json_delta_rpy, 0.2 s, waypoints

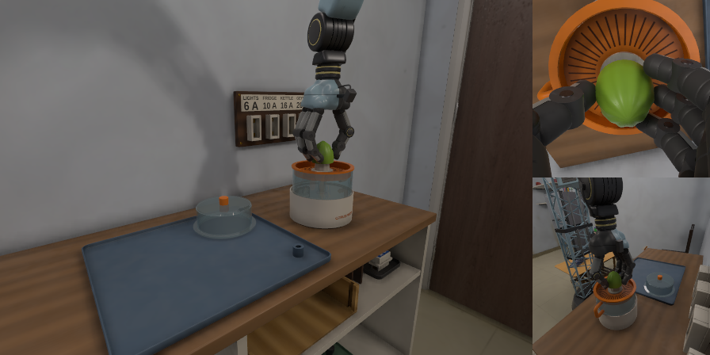R 631 -493 980, 1 1 -100, 39 92 1, 50, tips 0 -34 175, 30 28 177, 0 39 179, -30 25 177. Camera 192 85 1100, 73 -63 -25, -66 -75 -1

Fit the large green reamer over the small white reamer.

{"arm": {"position": {"x": 0.1, "y": -0.2, "z": -6.2}, "grip": 0.23, "thumb": {"thumb_x": 0.0, "thumb_y": 11.3, "thumb_z": -2.6}, "index": {"index_x": 0.0, "index_y": -1.9, "index_z": -0.5}, "middle": {"middle_x": 0.0, "middle_y": -16.7, "middle_z": -3.1}, "ring": {"ring_x": 0.0, "ring_y": 0.8, "ring_z": -0.1}}}
